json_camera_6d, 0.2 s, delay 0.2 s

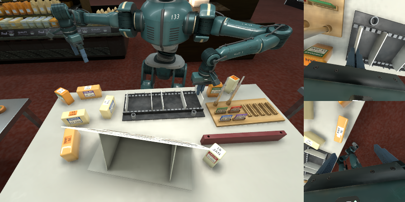R -390 -247 742, 3 69 73, -70 -51 51, 110. L 257 -46 733, 2 69 73, -100 5 -2, 2. Base. Camera 595, -2 -69 -73
{"right": {"position": [-0.390, -0.247, 0.742], "rotation": [-0.716, 0.523, -0.463, -0.698, -0.505, 0.508], "gripper": 0.110}, "left": {"position": [0.257, -0.046, 0.733], "rotation": [0.049, 0.726, -0.686, -0.999, 0.052, -0.015], "gripper": 0.002}, "base": [0.000, 0.000, 0.000]}

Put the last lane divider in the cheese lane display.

{"right": {"position": [-0.390, -0.247, 0.742], "rotation": [-0.716, 0.523, -0.463, -0.698, -0.505, 0.508], "gripper": 0.110}, "left": {"position": [0.257, -0.041, 0.739], "rotation": [0.049, 0.726, -0.686, -0.999, 0.051, -0.017], "gripper": 0.000}, "base": [0.000, 0.000, 0.000]}
